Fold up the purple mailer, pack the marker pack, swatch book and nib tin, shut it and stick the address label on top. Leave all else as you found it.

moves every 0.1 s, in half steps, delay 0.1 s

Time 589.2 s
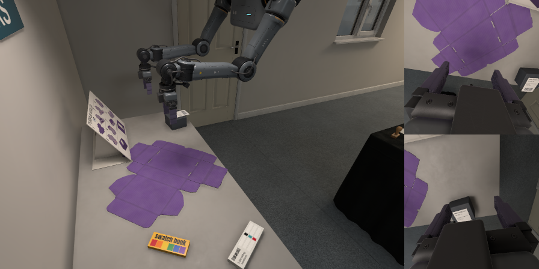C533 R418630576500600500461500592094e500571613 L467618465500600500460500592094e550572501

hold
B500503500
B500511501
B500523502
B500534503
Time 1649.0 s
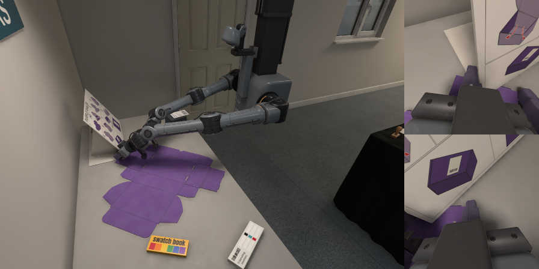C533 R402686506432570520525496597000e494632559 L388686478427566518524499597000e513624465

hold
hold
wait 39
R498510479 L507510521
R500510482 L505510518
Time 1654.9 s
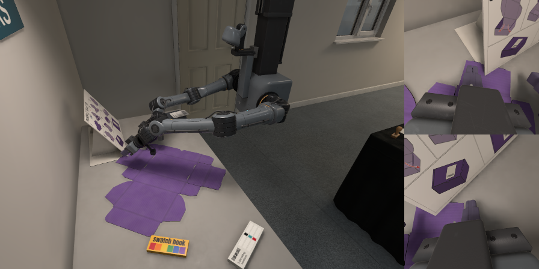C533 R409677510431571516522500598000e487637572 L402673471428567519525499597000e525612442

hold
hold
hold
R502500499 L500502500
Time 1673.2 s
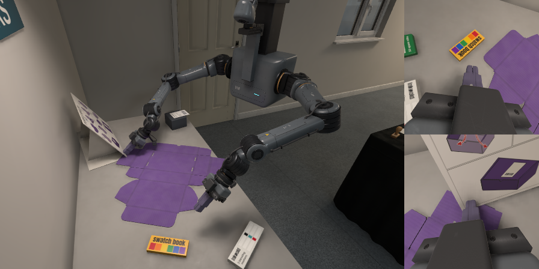C533 R398684486432567470460500592000e453617582 L498663377438570466453500588000e611589419

Re498504501 L499508498
L500502500
hold
hold
hold
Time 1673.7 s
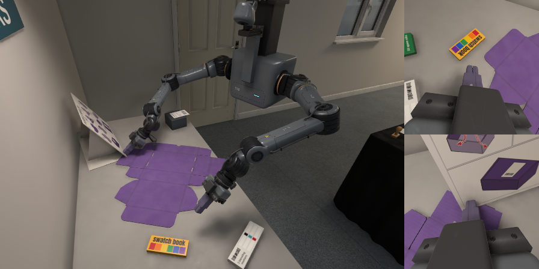C533 R398684486432567470460500592000e453618582 L498664376437570466453500588000e611591419

B500500499
R502500495 B500501498
R502502490500498500500 B500501496
R503502485499496498500 B500502494
R505500484 B500502492
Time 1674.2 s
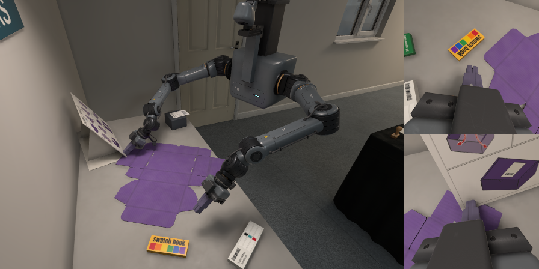C533 R398684486431567471460500592000e454618582 L498664377437570467453500588000e610591419

R505500479500496500500 B501503490
R506500477 B501504489
R507500474500496500500 B501504487
R508500468500494500500 B500504485
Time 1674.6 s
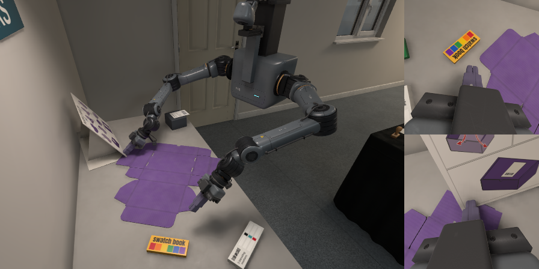C533 R398684486432567470460500592000e456618582 L493664378436570469456500590000e607591417

R509502466500492500500 B500505484
R511502465500492500500 B501506483
R512500462500494500500 B501506481
R512500458500492500500 B501506480
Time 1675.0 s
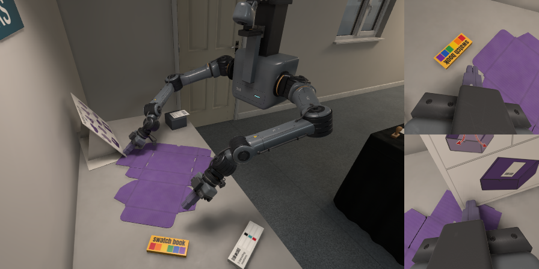C533 R398685486432567470460500592000e459619581 L486664381435571472460500592000e601591415

R513500457500492500500e504492469 B501506479
R514500459500492500500 B501506479
R512500455500492500500 B501507478
R514500454500490500500 B501507477
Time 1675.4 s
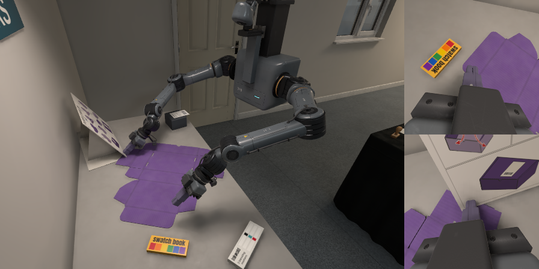C533 R398684486432567470460500592000e464618580 L476664386433570476466500594000e594591411

R516500453500490500500 B501507476
R516500453500490500500 B501508476
R515500451500492500500 B501508477
R515500451500492500500 B502507477
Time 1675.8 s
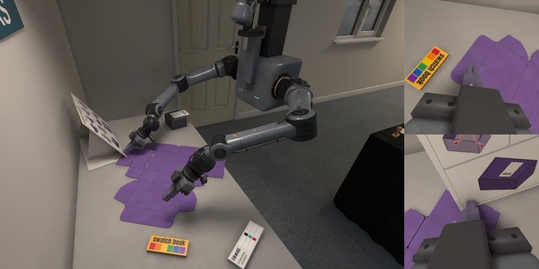C533 R398684487432567470460500592000e469619579 L466664391432570481473500596000e585591408

R515500451500490500500 B502507477
R512500455500490500500e506494465 B501507477
R513500457500492500500 B501507478
R516500458500492500500 B501507478
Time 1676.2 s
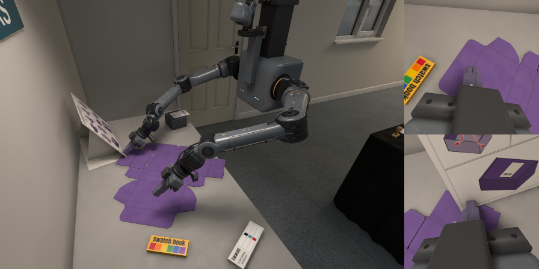C533 R397684486432567470460500592000e474619576 L456664397430570486480500598000e576591406

R515500456500492500500 B501506479
R511500460500492500500 B501506480
R511500465500492500500 B501506481
R511500465500494500500 B501505482
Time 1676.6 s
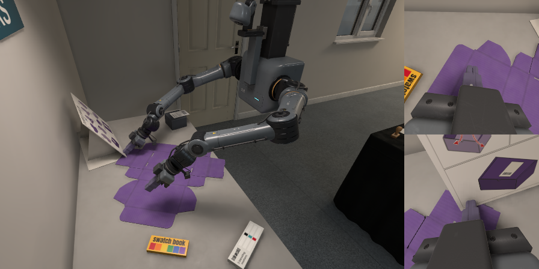C533 R397685487432567471460500592000e478619574 L447664403430570490487500599000e568591404

R511500465500494500500 B500505484
R509500470500494500500 B500505486
R509500475500494500500 B501504487
R506500477 B501503489
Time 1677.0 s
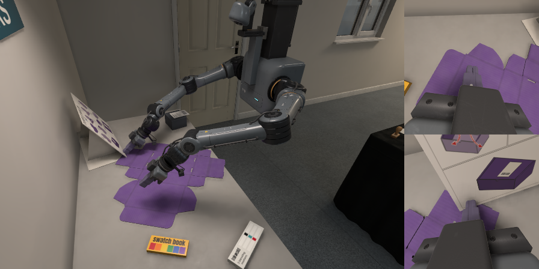C533 R397685487432567471461500592000e482619572 L442664408429570494491500600000e561591403

R502498483500498500500 B500503490
R505500484500496500500 B500502492
R505502488e502494490 B500502494
R502500492 B500502496
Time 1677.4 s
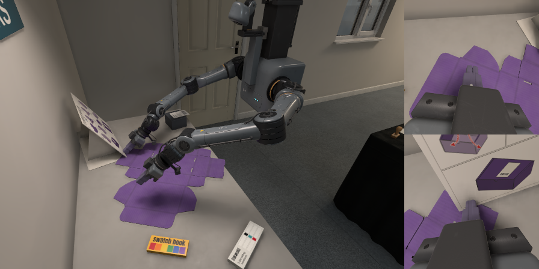C533 R397684487432567471461500592000e484619571 L437664412429570496495500600000e557591403

hold
R501500497
hold
hold
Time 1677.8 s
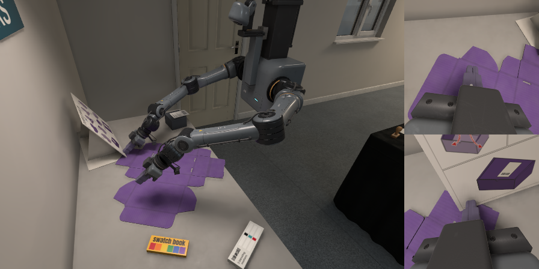C533 R397684487432567471461500592000e485618570 L437664413429570497496500600000e557591403

hold
hold
hold
R500498500e499502503 L500498500e502502499
Re496506505 Le502506499
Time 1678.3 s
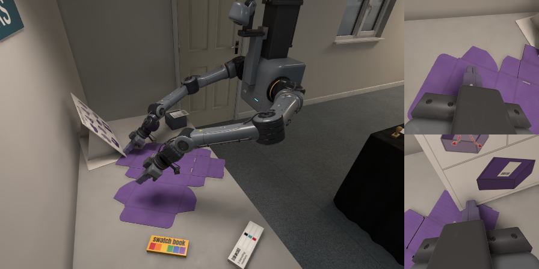C533 R397684487432567471461500592000e485618570 L437664413429570497496500600000e557591403

Re495512507 Le504512498
Re495516507 Le504516498
Re493516508 Le504516498
Re493518508 Le504518500
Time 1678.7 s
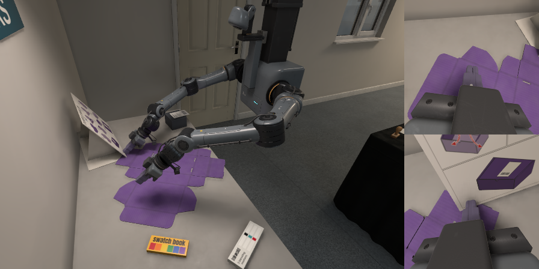C533 R398684487432567471461500592000e484621571 L437664413429570497496500600000e557594403

Re493520508 Le504522500
Re495520507 Le504522500
Re496520505 Le504522500
Re496520505 Le503520501
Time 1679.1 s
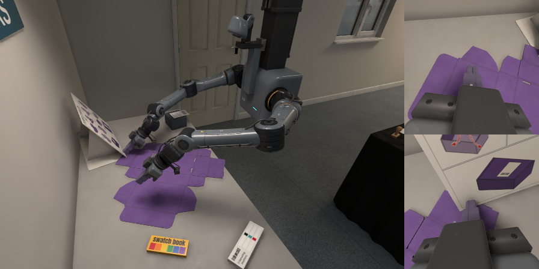C533 R397684487432567471461500592000e483625573 L437664413429570497496500600000e558598402

Re496520505 Le503518501
Re496516502 L500500500e503516501
R500500500 Le503512501
R500502500 L500502500
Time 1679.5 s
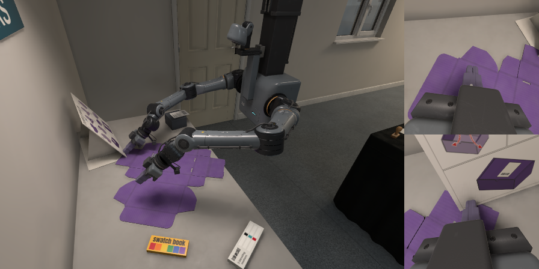C533 R397684487432567471461500592000e482629574 L437664413429570497496500600000e559602402

hold
hold
hold
hold
L487512489
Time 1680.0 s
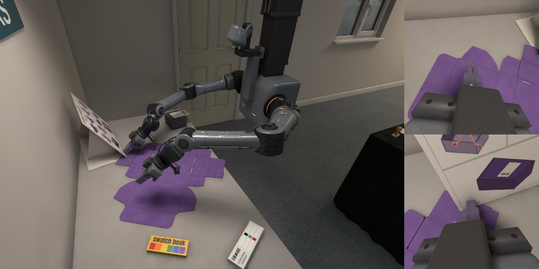C533 R397684487432567471461500592000e482630574 L437664413429570497496500600000e559603403

L473524476501500497500
L464530470501502497500
L460532467501502497500
L461534464
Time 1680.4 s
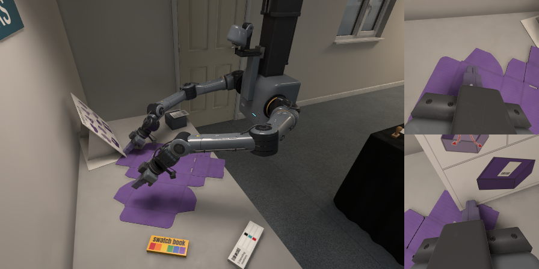C533 R397684487432567471461500592000e482630574 L432668408430571498496500600000e554606405

L461534464498500496500
L461536464498502496500
L459534465501502497500
L464532467501500497500
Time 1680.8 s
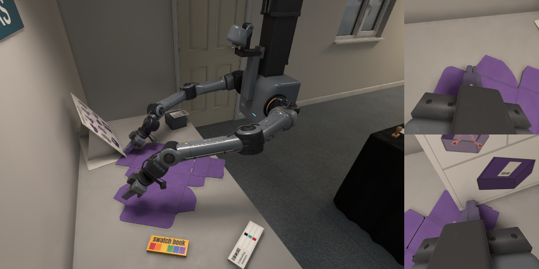C533 R398684487432567471461500592000e482630574 L423676401432573498498500600000e543611413

L471528475
L484528486
L495528496
L501526497
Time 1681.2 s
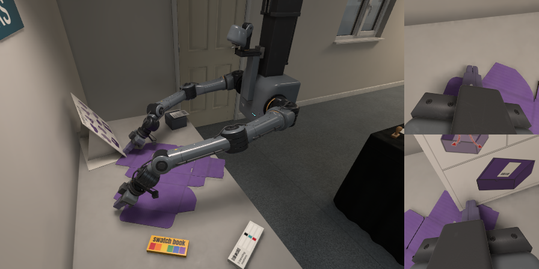C533 R397684487432567471461500592000e482630574 L416683395433574499498500600000e533618424

L501524497
L500514500
hold
hold
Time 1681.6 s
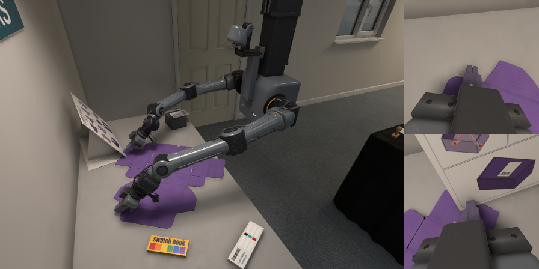C533 R398684487432567471461500592000e482630574 L417687395433574499498500600000e533620424

hold
R500500500 L504506503
R499500498 L508506502
L511508503499498498500
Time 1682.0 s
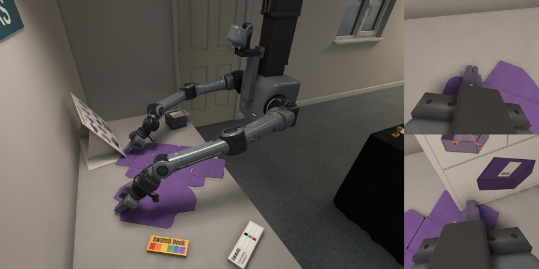C533 R397684487432567471461500592000e482630574 L417687395433574498498500600000e533620424

R504502500 L514508504
R504502500 L518510504501498497500
L520510503
R504502498 L520510503501498497500
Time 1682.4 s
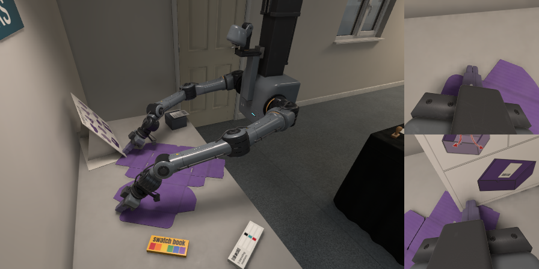C533 R397684487432567471461500592000e482630574 L418687395432573497496500600000e536619420

L522510502
L522510502501498497500
R501504497 L522510502
L522510502502496495500
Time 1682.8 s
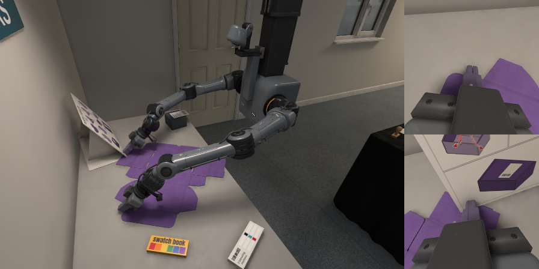C533 R398684486432567471461500592000e482630573 L420687396432573496495500600000e540619417

L524510503
L524510503500498496500
R495504496 L524512503500498496500
L524512503502496495500e515492490
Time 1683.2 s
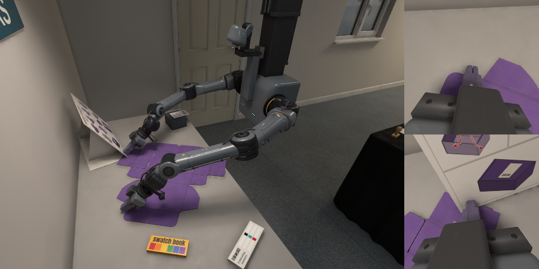C533 R398684486432567471461500592000e482630574 L423686396432573495493500600000e542618414

L524512503e511490487
L526514502502498495500
R494504497 L529514498
L526516498501496493500
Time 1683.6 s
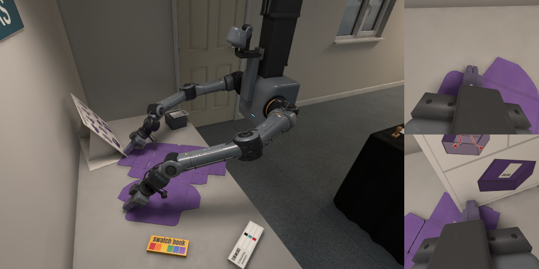C533 R398684486432567471461500592000e482631574 L424686397431572494492500600000e545616411

R495504496 L522516499
R495504496 L521516500
L522516502500498496500
R495504496 L520516503
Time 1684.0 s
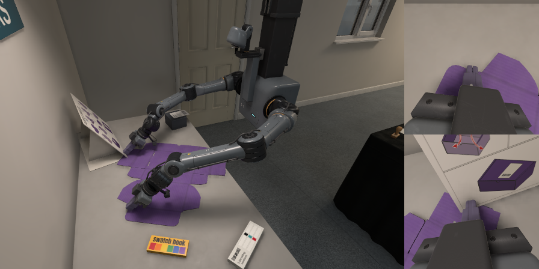C533 R398684486432567471461500592000e482631573 L427686397432573493490500599000e548616409

L519516501
hold
hold
L512516501
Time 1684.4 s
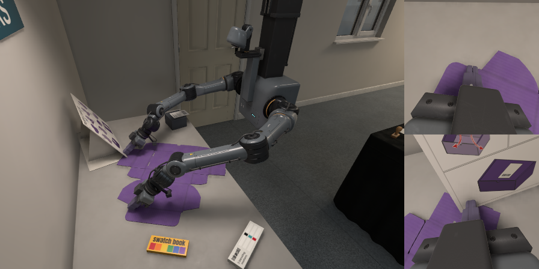C533 R398684486432567471461500592000e482631573 L429686397432573492489500599000e550615408

hold
R495506496
R496506493 L512516498502498495500
R494508489 L513516495
R496508488 L514516493
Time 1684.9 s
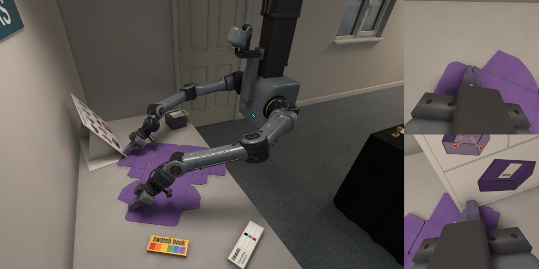C533 R398684485431567471461500592000e482631572 L430686397432573492488500599000e550615407

R497508486 L515516490
R499508485 L517516489499500494500
R501508484 L519516488
R501508486 L519516488
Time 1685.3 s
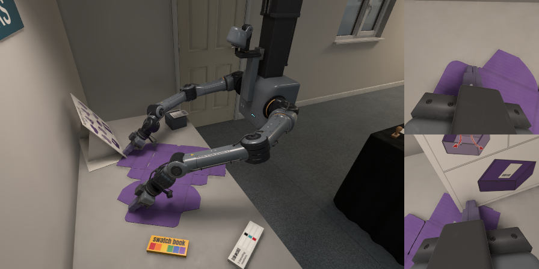C533 R398684484431567471461500592000e482631571 L430686396432573492488500599000e550615407

R502508487 L517516489
R502508487 L517516489
R502508487 L517516489
R504508486 L519516488
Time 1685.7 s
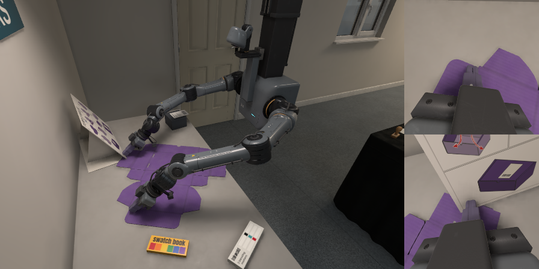C533 R398684483431567471461500592000e483631569 L432686395432573492488500599000e552615406

R504508486 L517516489
R503508489 L517516489
R503508489 L517516489
R505508488 L519516488
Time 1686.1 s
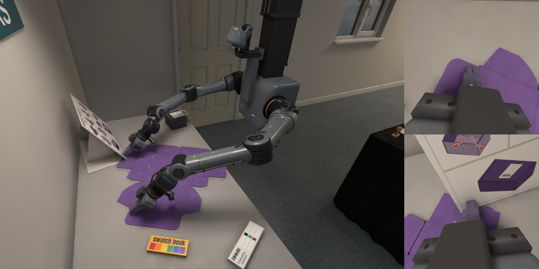C533 R399684481431567471461500592000e483631568 L433686393432573492488500599000e553615406

R507508487 L518516486
hold
R503508494
hold
